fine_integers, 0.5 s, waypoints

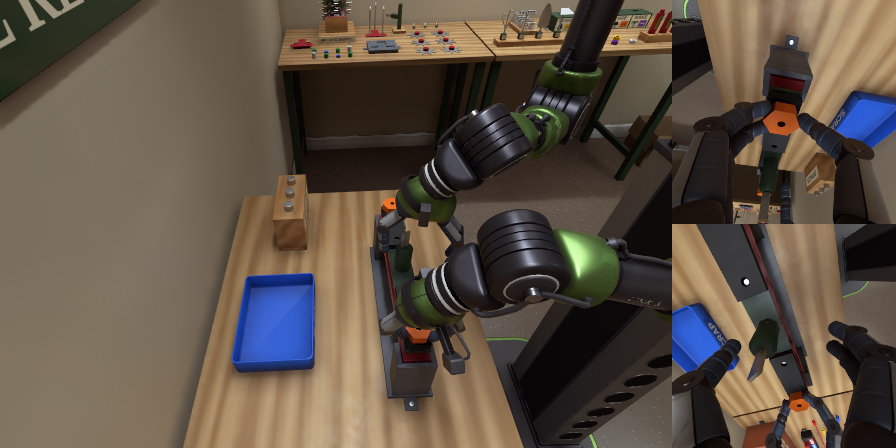R 382 23 197, 0 0 -100, -97 24 0, 96, tips 0 -58 145, 12 56 146, -12 55 146. L 403 164 175, 0 -24 -97, 99 11 -3, 27, tips 0 22 144, 12 -22 146, -12 -22 146. Base. Camera 513 455 684, 2 -72 -69, -100 1 -3
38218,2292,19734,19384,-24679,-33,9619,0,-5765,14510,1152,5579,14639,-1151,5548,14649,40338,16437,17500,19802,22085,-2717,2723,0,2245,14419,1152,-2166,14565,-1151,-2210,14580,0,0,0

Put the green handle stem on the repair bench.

39728,1887,19691,14999,-27617,13,6007,0,-3695,14520,1151,3688,14640,-1152,3679,14649,40349,16450,17616,19811,22069,-2722,1246,0,-189,13395,1151,-207,13786,-1152,-200,13801,1,9,2
